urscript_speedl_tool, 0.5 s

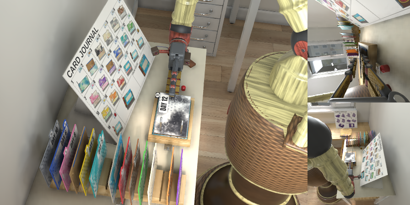R 107 1021 892, -13 16 -98, 3 99 16, 13. Camera 1876, 3 77 64, 100 -5 0

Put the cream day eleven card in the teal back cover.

speedl(in_tool([0.007, -0.035, -0.019, -0.06, -0.02, -0.32]), a=5)
rq_move(230)
